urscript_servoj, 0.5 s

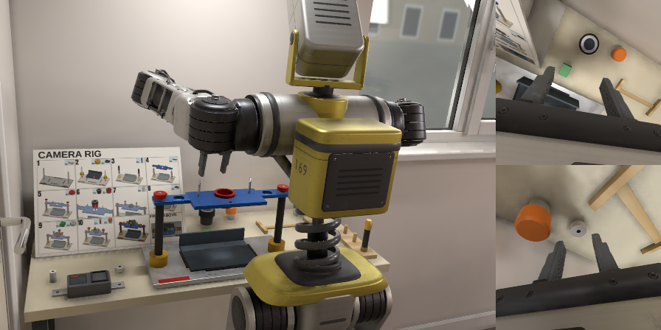R joints 69 32 -100 40 -67 50 123, 594 -283 49, 20 28 -94, -82 57 0, 40. L joints 94 17 -107 79 -95 73 -100, 533 66 208, 19 6 -98, 26 -96 0, 69. Torso joints 477. Base. Camera -772 477 668, 88 -36 -30, -35 -93 8
servoj([1.2124, 0.5503, -1.7533, 0.6987, -1.1619, 0.8785, 2.1543]) # right
rq_move(161) # right
servoj([1.6401, 0.2898, -1.8704, 1.3822, -1.6573, 1.2703, -1.7506]) # left
rq_move(95) # left
set_torso([0.477])
set_base([0.000, 0.000, 0.0000])

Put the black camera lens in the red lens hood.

servoj([1.2122, 0.5508, -1.7530, 0.6995, -1.1616, 0.8783, 2.1541]) # right
servoj([1.4126, 0.1146, -1.9583, 1.0075, -1.8355, 1.0367, -1.8123]) # left
set_base([0.000, 0.000, 0.0001])
